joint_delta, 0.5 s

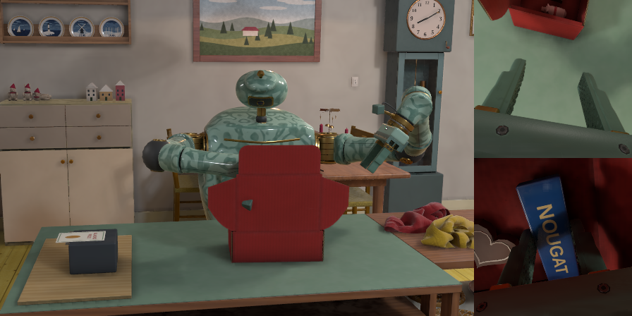R joints 113 25 -95 88 129 -106 100, 574 -97 23, 1 -1 -100, -8 -100 1, 36. L joints 112 40 -58 72 162 -132 -3, 585 222 233, -3 -59 -81, -100 8 -2, 56. Torso joints 169. Base. Camera 2117 -384 545, -97 16 -18, 16 99 1

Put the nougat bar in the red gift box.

R492500499502489507499499 B500500500
